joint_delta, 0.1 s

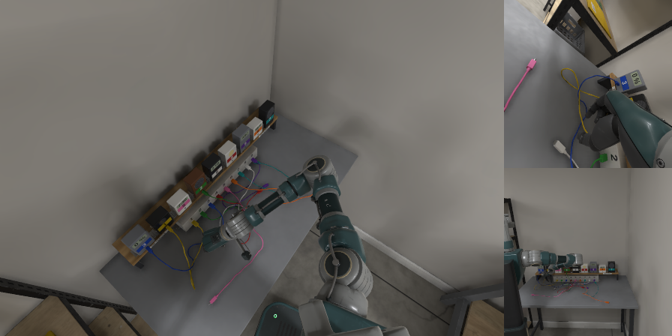R joints 54 68 -86 116 37 -35 17, 474 -194 99, 21 -16 -97, 67 74 2, 16, tips 16 25 125, 15 68 125, 6 44 74, -10 40 66, -21 39 59. Torso joints 813. Base. Camera 218 24 1119, 21 -51 -83, -92 -39 0

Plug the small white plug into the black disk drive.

R463524519440521537571499t500500500i500500500m500501500r500500500l500500500 B500500500
